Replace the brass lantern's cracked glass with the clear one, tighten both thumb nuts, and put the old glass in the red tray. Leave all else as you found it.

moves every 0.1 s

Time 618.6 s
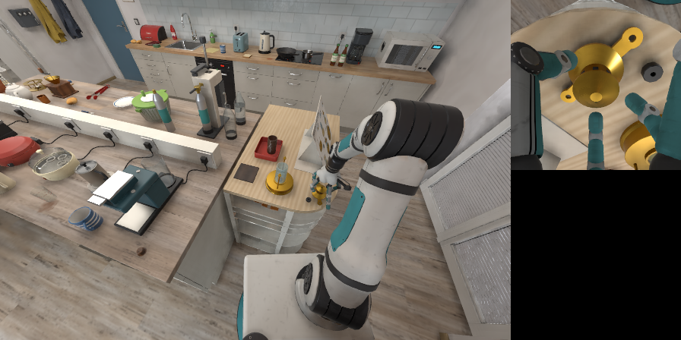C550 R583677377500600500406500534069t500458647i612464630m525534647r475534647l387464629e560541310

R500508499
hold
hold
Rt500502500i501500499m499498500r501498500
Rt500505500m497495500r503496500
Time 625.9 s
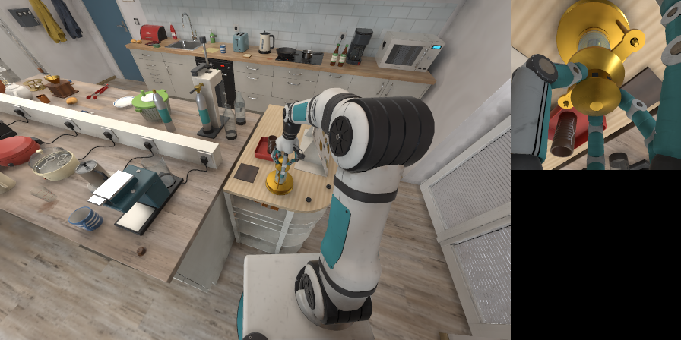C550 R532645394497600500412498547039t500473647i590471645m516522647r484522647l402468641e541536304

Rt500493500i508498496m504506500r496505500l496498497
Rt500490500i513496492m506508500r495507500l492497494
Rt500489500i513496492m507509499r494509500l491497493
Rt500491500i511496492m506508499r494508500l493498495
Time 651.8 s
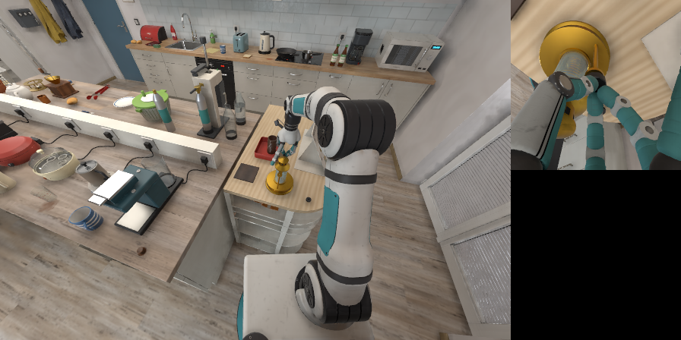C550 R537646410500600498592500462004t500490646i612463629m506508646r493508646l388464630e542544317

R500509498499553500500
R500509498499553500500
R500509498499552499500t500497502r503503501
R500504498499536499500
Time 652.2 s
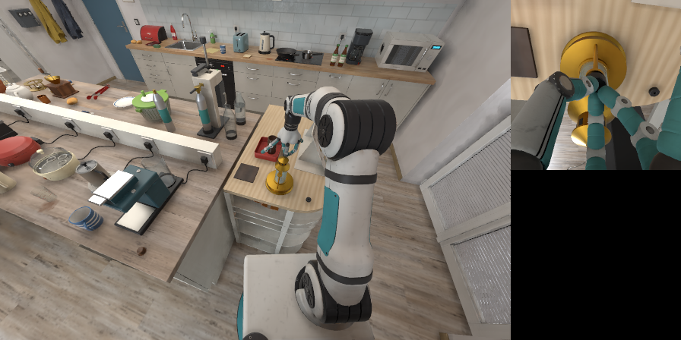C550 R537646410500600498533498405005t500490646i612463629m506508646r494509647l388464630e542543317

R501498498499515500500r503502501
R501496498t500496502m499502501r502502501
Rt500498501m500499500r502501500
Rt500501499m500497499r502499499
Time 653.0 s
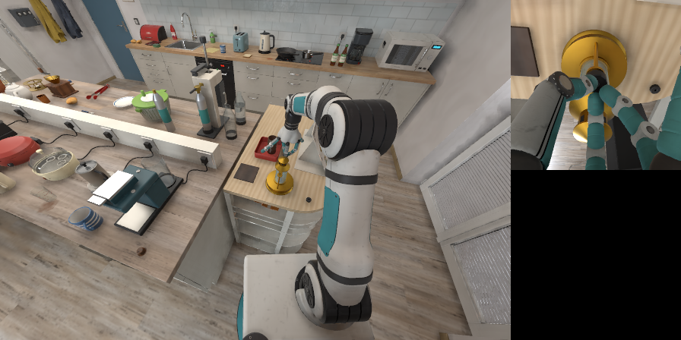C550 R537645409499600497545498411007t500489647i612463629m507509647r493509647l388464630e542543316

R501499499501451501500
R501499499501449501500m499500499
R501500499500448502500
R501500499500448502500
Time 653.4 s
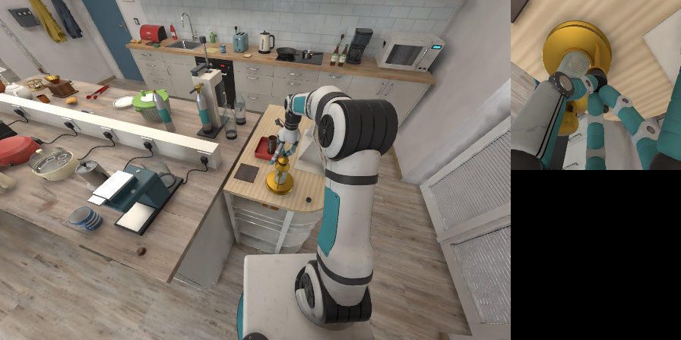C550 R537645409499600497595500468006t500489647i612463629m507509647r493509647l388464630e542543316

R501500499501448501500
R501499499501448501500
R501499499500448502500
R501499499500448502500
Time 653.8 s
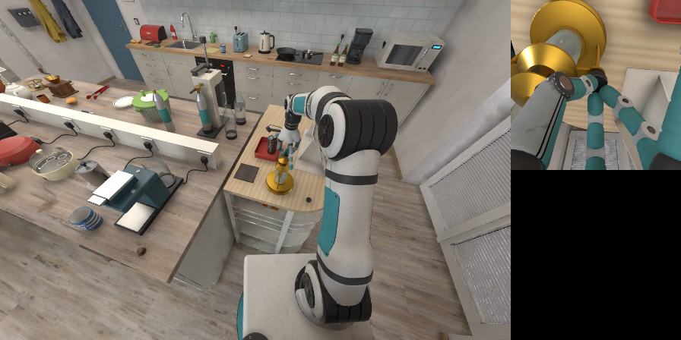C550 R537645409499600497593502536006t500489647i612463629m507509647r493509647l388464630e542543316

R501499499500448501500
R501499499501448501500
R501499499501448502500
R501499499500448502500
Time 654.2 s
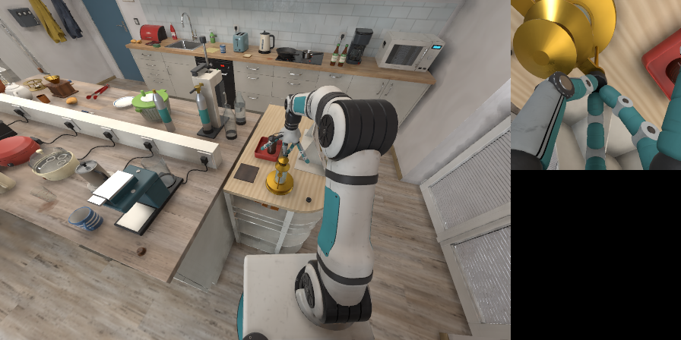C550 R537645409499600497530503595006t500489647i612463629m507509647r493509647l388464630e542543316

R501499499500448501500
R501500499501448501500
R501499498501448501500
R501499498500448501500
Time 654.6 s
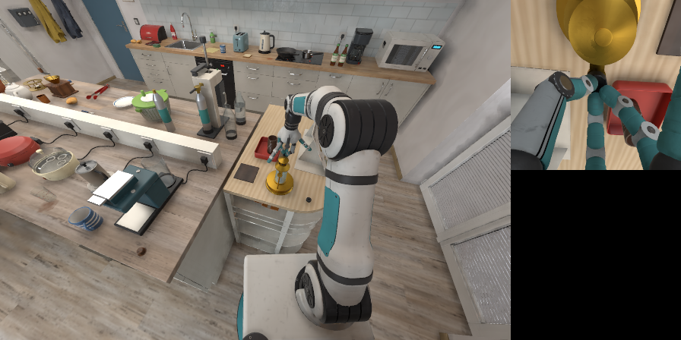C550 R537645409499600497453502588006t500489647i612463629m507509647r493509647l388464630e542543316

R501499499500448501500
R501500500500449502500
R501499499501449502500
R501499498501448501500
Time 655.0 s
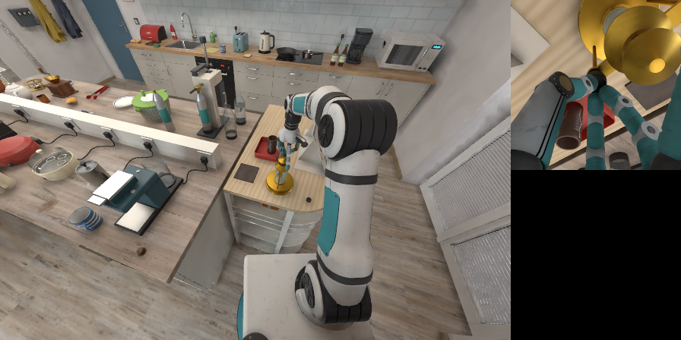C550 R537645409499600497408500538006t500489647i612463629m507509647r493509647l388464630e542543316

R501499498501448501500
R501499499500448501500
R501499500500448501500
R501499499501448502500
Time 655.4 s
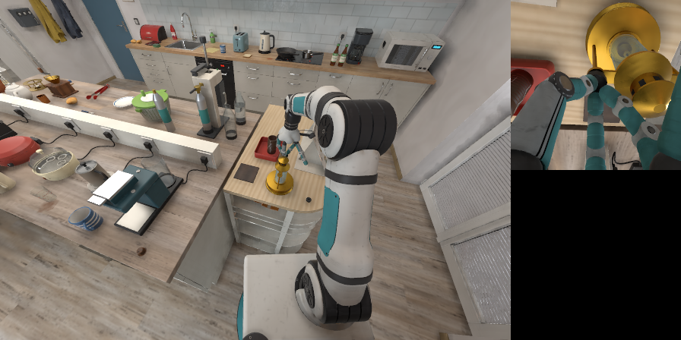C550 R537645409500600497412498452006t500489647i612463629m507509647r493509647l388464630e542543316

R501499499501448502500
R501499499501448501500
R501499499500448501500
R501502498500458501500
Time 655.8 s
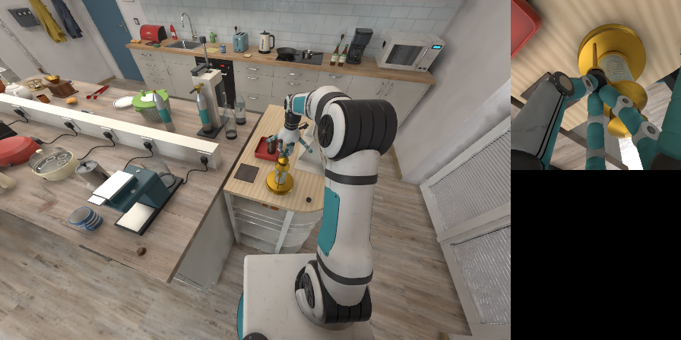C550 R537645409500600497471497404006t500489647i612463629m507509647r493509647l388464630e542543316

R501508499500479501500
R501510499500505500500
R501509499500531499500t500499500
R501509499499547499500
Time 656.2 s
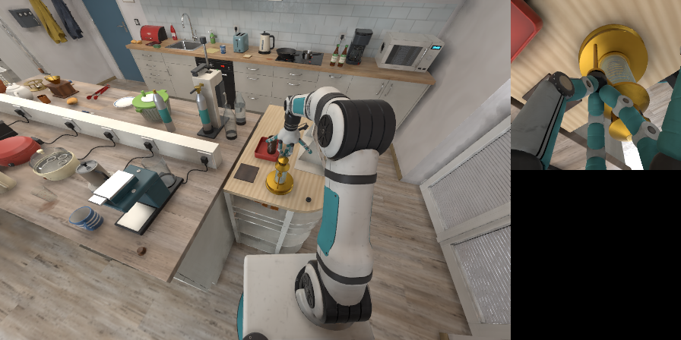C550 R536646410499600498453498412006t500490646i612463629m508508646r494509647l388464630e542544317

R501509498499552499500
R502509499499553499500m498500500
R502509499499553499500t500499501
R501509498498554498500m498502500
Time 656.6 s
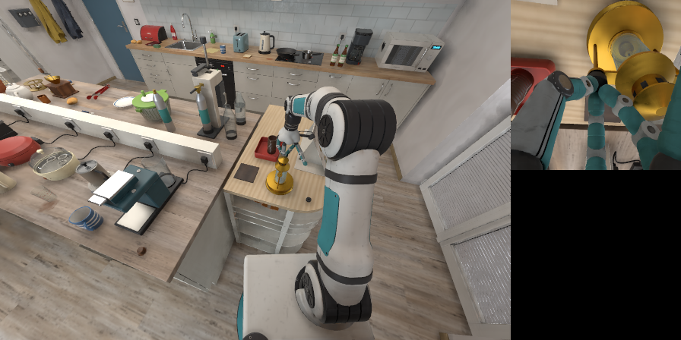C550 R537646410499600499408498461005t500490646i612463629m508507646r494509646l388464630e542543317

R501509498498554498500m497502500
R501509498499553499500
R501509498499553499500m498501501r499499501
R501509498498553499500
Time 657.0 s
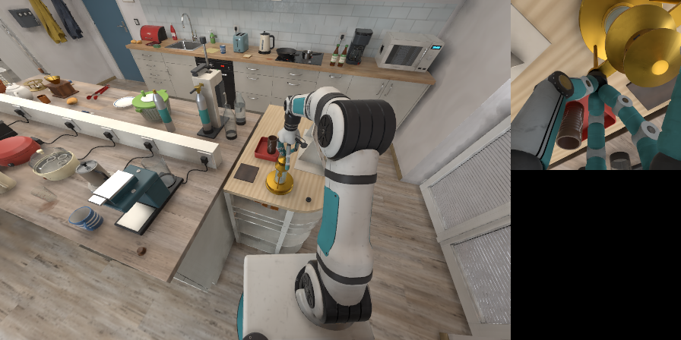C550 R536646410500600499412500548004t500490646i612463629m507507646r494508646l388464630e542543317

R501509498498553499500
R501509497499554499500m498502501
R501509497499554499500t500499501m498503500
R501509497498553500500
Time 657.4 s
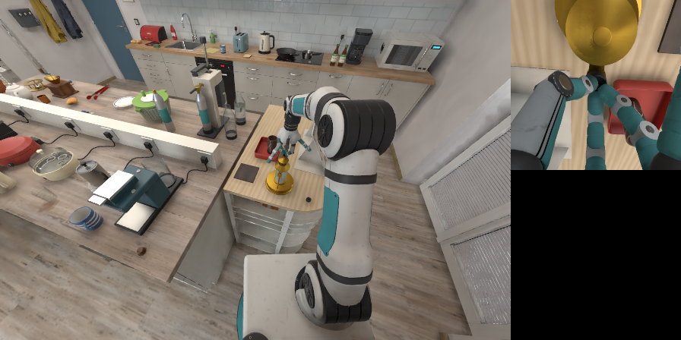C550 R537646410500600499463501593004t500489647i612463629m507506646r494508646l388464630e542543317

R501509497498553500500m498504501r499501501
R501509497498554499500m499502501
R500509497499554499500
R500509498499553499500
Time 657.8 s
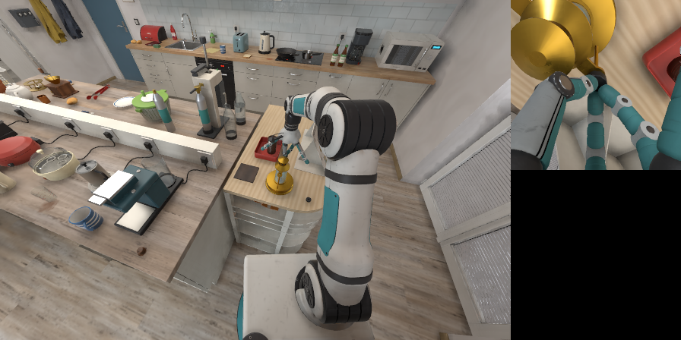C550 R537646410499600498549502587004t500490647i612463629m507507646r494508646l388464630e542544317

R500509498499553499500
R500509498499553499500r499502501
R500509498499553499500m499502501
R500509498499553499500t500498501m499503501
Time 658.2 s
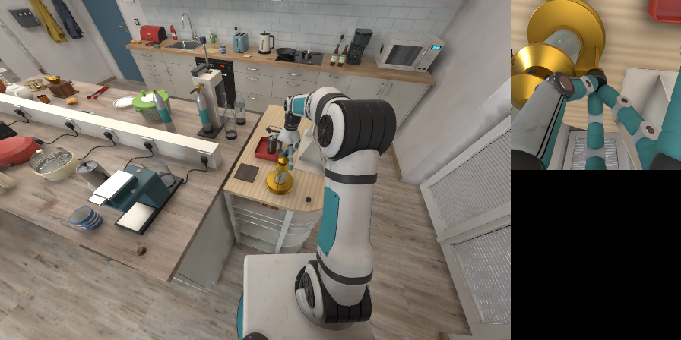C550 R537646410500600498596501526004t500490647i612463629m506507646r493508646l388464630e542544317

R500509499499554499500
R500509499499554500500m499503501
R500509499499553500500
R500509499499553499500
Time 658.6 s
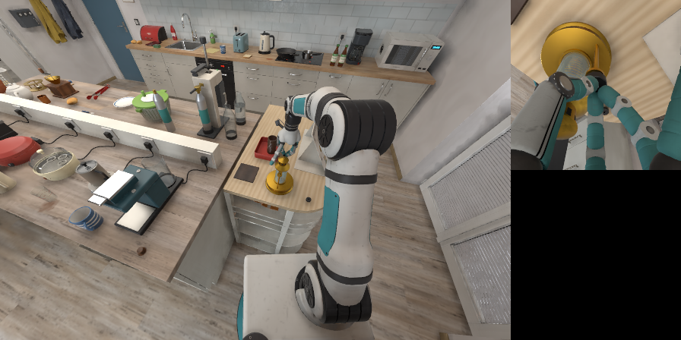C550 R537646410499600498586500450004t500490646i612463629m506508646r493508646l388464630e542544317

R500509499499553499500m499503501
R500509499499553499500
R501508499499550499500t500496502m499503501
R501502499499532500500
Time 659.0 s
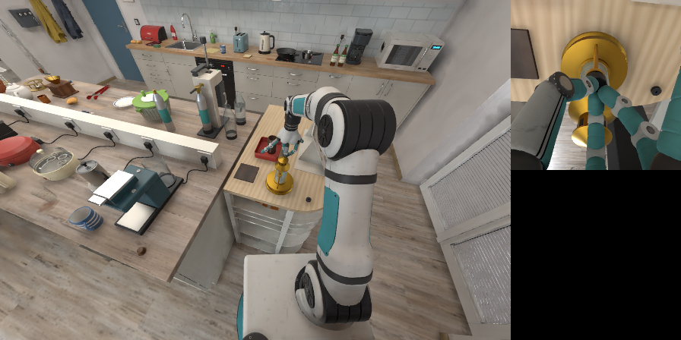C550 R537646410499600498531498405004t500491646i612463629m506508646r494509646l388464630e542543317

R501497499499512500500r500501501
R501496498t500496502m499501500r500501501
Rt500498501
Rt500502499m500499499r501499499
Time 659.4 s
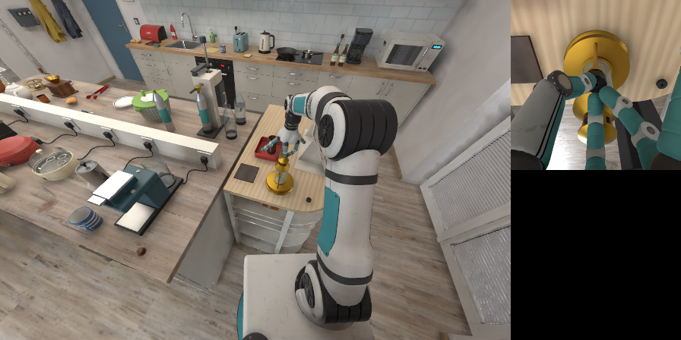C550 R537645409499600497527498404009t500487648i612463629m507510647r493510648l388464630e542543316

hold
R501499499500497500500r501499499
R501499500501478501500
R501499500501458501500
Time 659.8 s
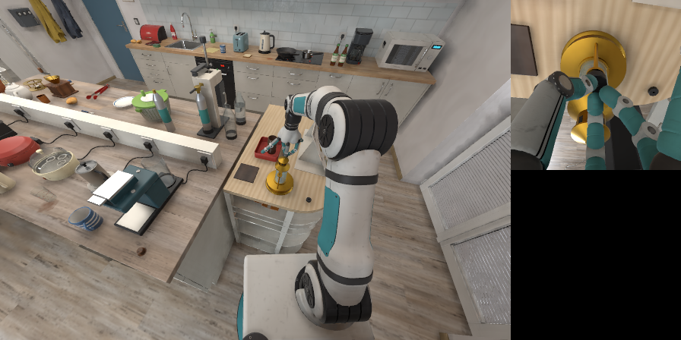C550 R537645409499600498548499412007t500489647i612463629m507509646r493509647l388464630e542543316

R501499499500450501500
R501500498500448502500
R501500499501448502500
R501499499501448501500
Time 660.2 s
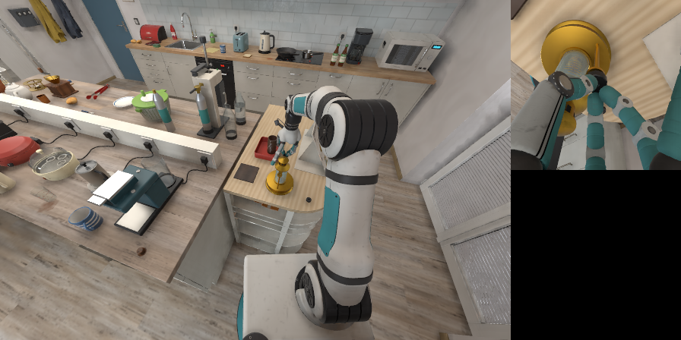C550 R537645409499600498596500472007t500489647i612463629m507509646r493509647l388464630e542543316

R501499499500448501500
R501499499500448502500
R501499499500448502500
R501499499501448501500
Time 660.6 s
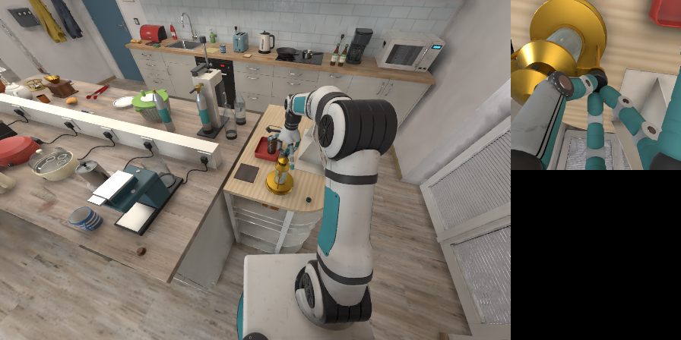C550 R537645409499600497587502549007t500489647i612463629m507509646r493509647l388464630e542543316

R501499499501448501500
R501499499500449502500
R501500499500449502500
R501500499501448501500
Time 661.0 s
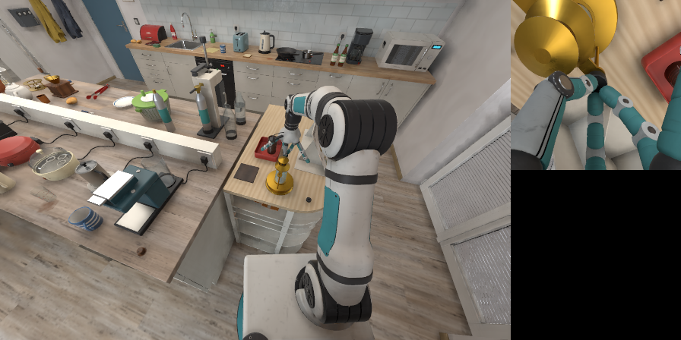C550 R537645409499600497527503596007t500489647i612463629m507509646r493509647l388464630e542543316

R501499499501448501500
R501499499500448501500
R501499499500448501500
R501499499500448502500
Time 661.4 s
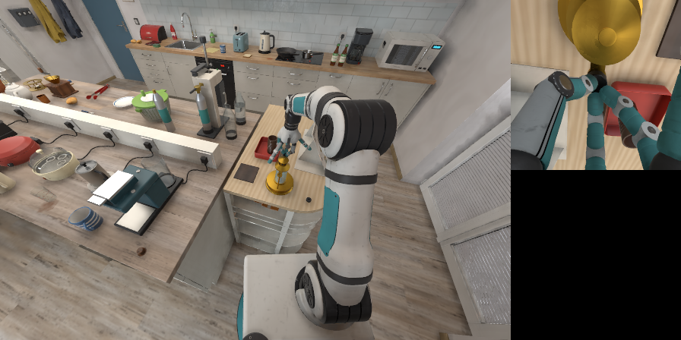C550 R537645409500600497450502586007t500489647i612463629m507509646r493509647l388464630e542543316

R501499498501448502500
R501499499501448501500
R501499499501448501500
R501500499500448501500
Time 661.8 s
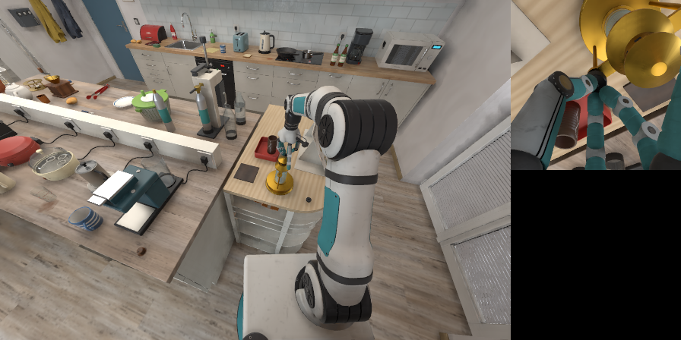C550 R537645409499600498406500534007t500489647i612463629m507509646r493509647l388464630e542543316

R501499499500448501500
R501499499500448502500
R501499499501448502500
R501499499501448501500
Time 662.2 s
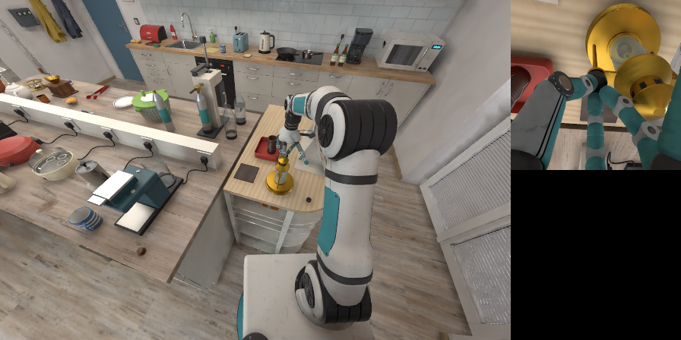C550 R537645409499600498414498448007t500489647i612463629m507509646r493509647l388464630e542543316

R501499498501448501500
R501499498500449501500
R501499499500449502500
R501503499501462502500
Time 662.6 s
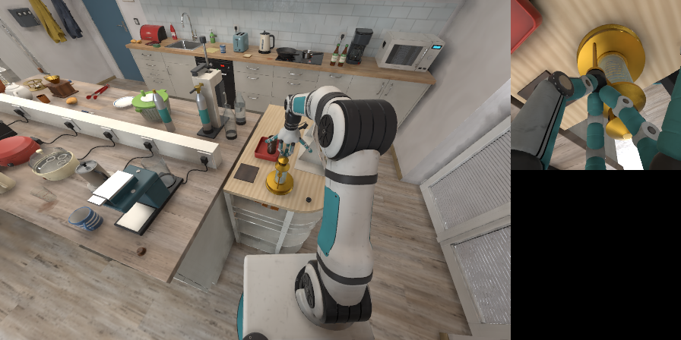C550 R537645409499600497467497406007t500489647i612463629m507509646r493509647l388464630e542543316

R501509499501483501500
R501509499500510499500
R501509498499535499500
R501509498499549499500m499500500
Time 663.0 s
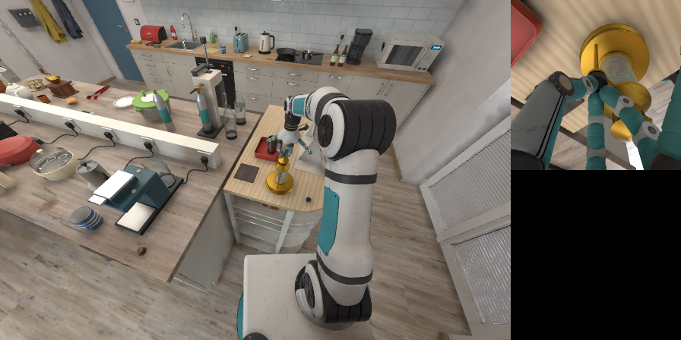C550 R537646410499600499450498413006t500490646i612463629m508509646r494509647l388464630e542544317

R501509498499553499500
R501509498498553499500
R501509498498553499500m498500500r500499500
R501509498498554499500
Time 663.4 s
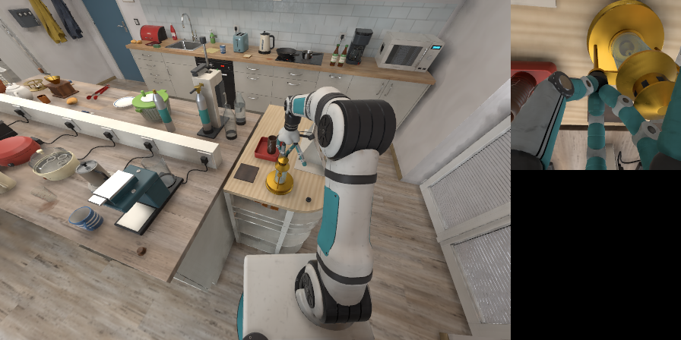C550 R537646410499600499403499474005t500490646i612463629m508508646r494509646l388464630e542544317

R501509498498554499500
R501509498498553499500
R501509498499553498500t500498501
R501509498499553499500
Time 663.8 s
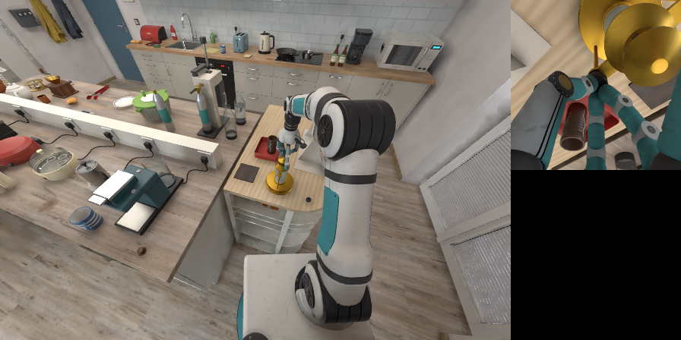C550 R537646410500600499414501551005t500490646i612463629m508507646r494508646l388464630e542544317

R501509498498553499500m498502501
R501509498498554499500m497502501r499499501
R501509498499554499500m497503501
R501509498499553499500t500499501
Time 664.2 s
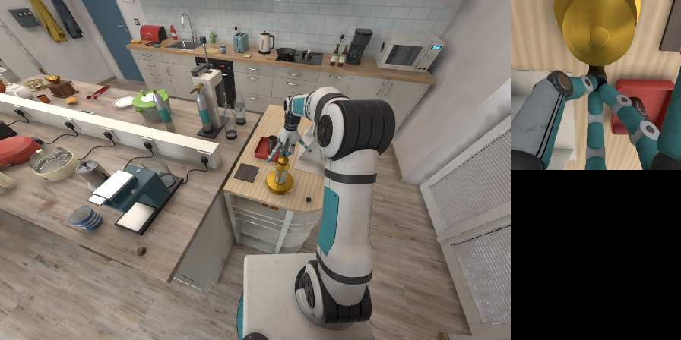C550 R537646410500600498476502597004t500489647i612463629m507506646r494507646l388464630e542544318

R501509497499553499500m497504501
R500509498499553499500t500500501m497505501r499501501
R500509498499553500500
R500509498499554500500m498504501
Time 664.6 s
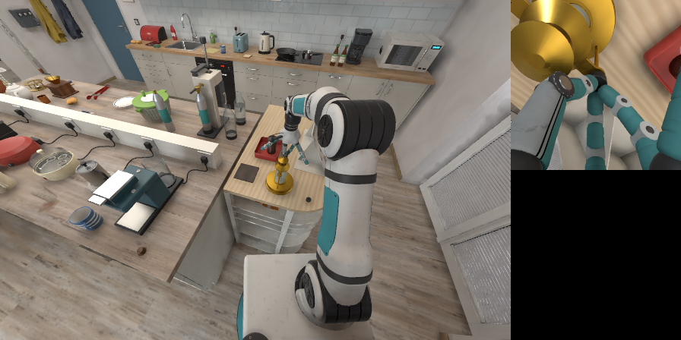C550 R537646410499600498552502585004t500490647i612463629m506507646r493508646l388464630e542544318

R500509498499554499500m499502500r500501501
R500509499499553499500m500501500r500501501
R500509499499553499500
R500509499499553499500r500501501
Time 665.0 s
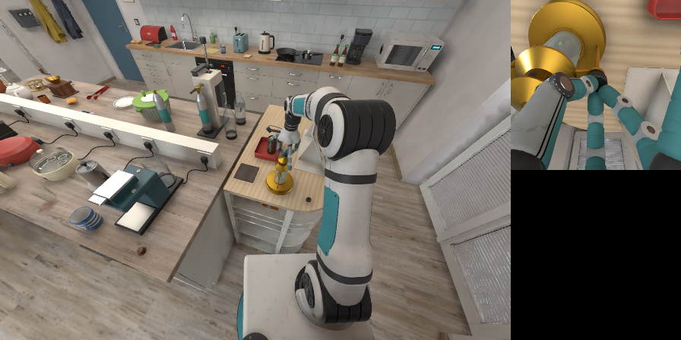C550 R537646410499600498597501522005t500490647i612463629m507508646r494508647l388464630e542544318

R501509499499553499500
R501509499499553499500
R501509500499554499500
R501509500499554499500t500498501
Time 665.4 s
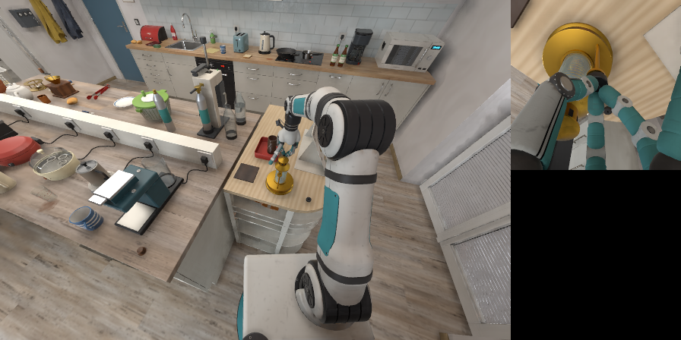C550 R537646410499600498584500446005t500490647i612463629m507508646r494509647l388464630e542544318

R501509499499553499500
R501509499499553499500
R502507499499547499500t500497501
R502501499499527499500
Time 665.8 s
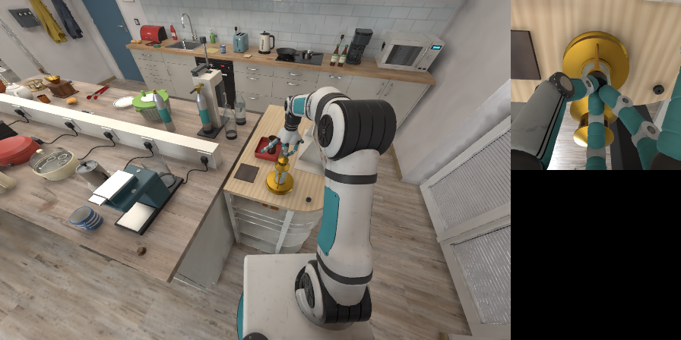C550 R537646409499600498530498405005t500490646i612463629m508508646r494508647l388464630e542544317

R502497499
R501496499
Rr500500499
Rt500501499
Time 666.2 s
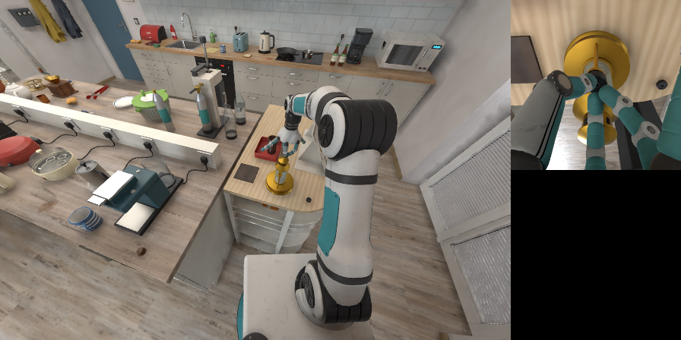C550 R537645409499600497527498404007t500488647i612463629m507508647r493509647l388464630e542543316

R501499498500501500500t500502499
hold
hold
R501499499501478501500
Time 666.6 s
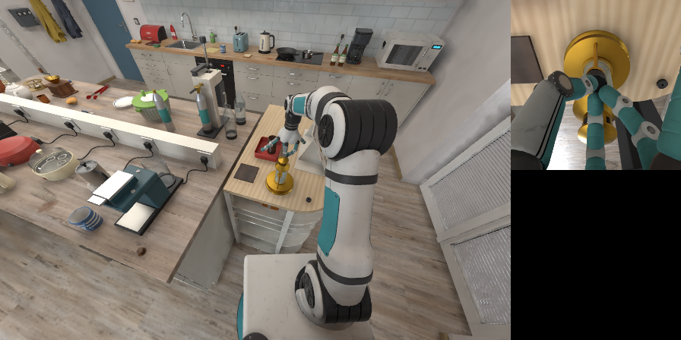C550 R537645409499600497531498405006t500490646i612463629m507508647r493509647l388464630e542543316

R501499499501456501500
R501499499501449501500
R501500499500448501500
R501500499500448501500
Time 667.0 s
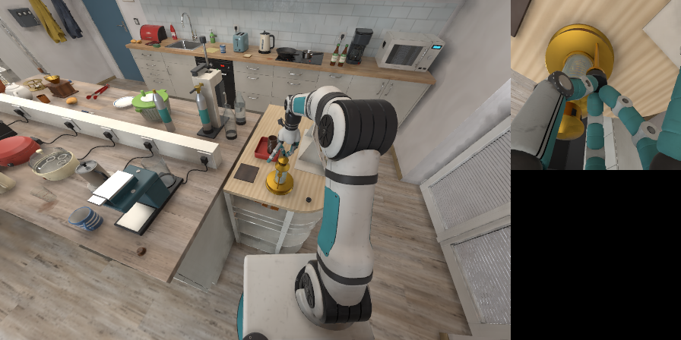C550 R537645409499600497589499454006t500490646i612463629m507508647r493509647l388464630e542543316

R501500499500448502500
R501499499500448502500
R501499499501449502500
R501499499501449502500
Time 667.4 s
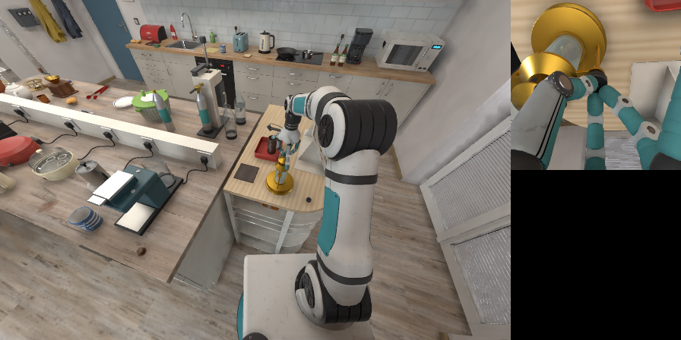C550 R536645409499600497595502530006t500490646i612463629m507508647r493509647l388464630e542543316

R501499499501448501500
R501499499501448501500
R501499499500448501500
R502499499500448501500
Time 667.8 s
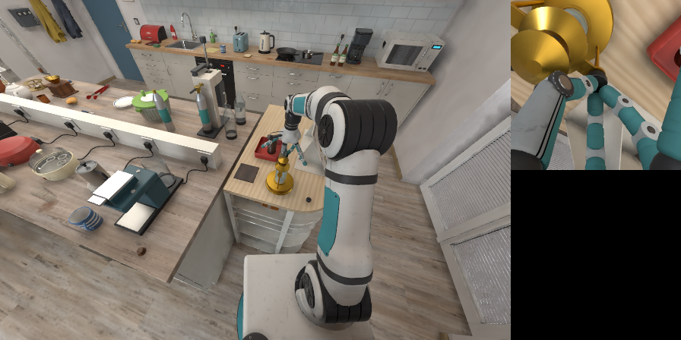C550 R537645409499600497545503589006t500490646i612463629m507508647r493509647l388464630e542543316

R501499499500448502500
R501499499500448502500
R501500499501448501500
R501500499501449501500
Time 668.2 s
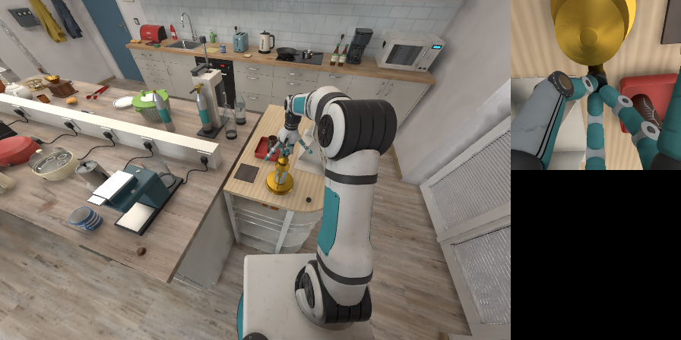C550 R537645409499600497468502595006t500490646i612463629m507508647r493509647l388464630e542543316

R501499499500449501500
R501499499500448501500
R501499499501448502500
R501499499501448502500
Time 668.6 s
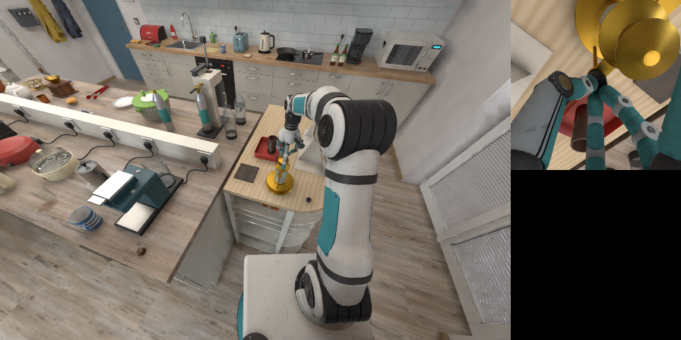C550 R537645409499600497415501553006t500490646i612463629m507508647r493509647l388464630e542543316

R501499499500448501500
R501500499500451501500
R501505499501468501500
R501510498501491500500
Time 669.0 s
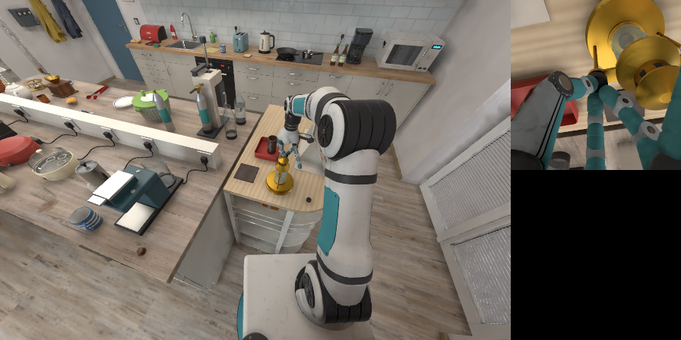C550 R537646409499600498401499488005t500490646i612463629m507508646r493508646l388464630e542544317

R501509498500518500500
R501509498499540499500
R501509498498551499500r501500501
R501509498498553499500t500499501m498501501
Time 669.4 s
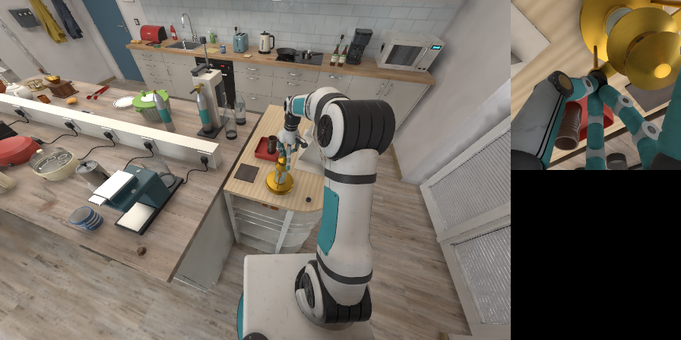C550 R537646410499600498411500545005t500490646i612463629m508508646r494508646l388464630e542544317

R501509498499553499500
R501509498499553499500
R501509498498554499500m497502501r501502501
R501509498498554499500m497503501
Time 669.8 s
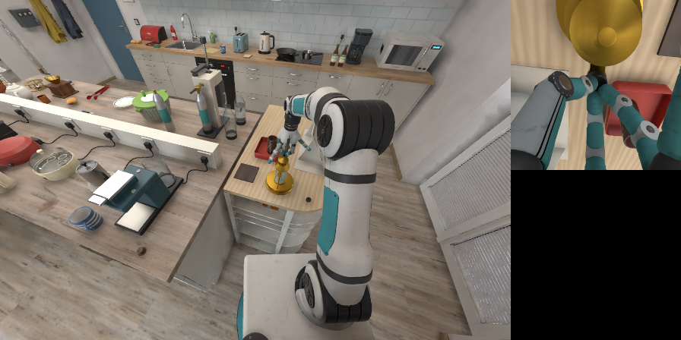C550 R537646410500600498470502595004t500489647i612463629m507507646r494507646l388464630e542544318

R501509497499553499500
R501509497499553499500m497504501r501503501
R500509498499553499500
R500509498499553499500m497505501r501504501
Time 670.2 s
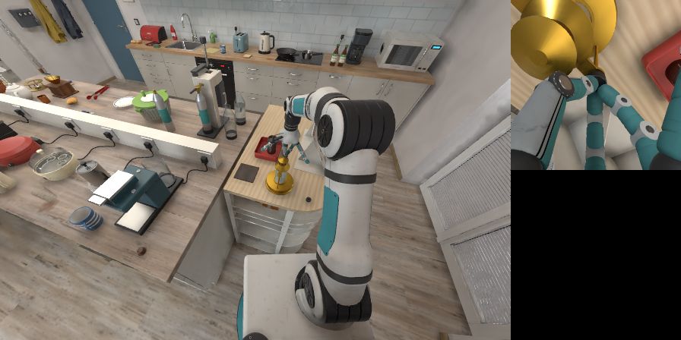C550 R537646410500600498546502589003t500490646i612463629m507506646r493507646l388464630e542544318

R501509498499553500500
R501509498499553500500m497506501
R500509498498553499500t500498501r502504502
R500509498498553499500m497506502
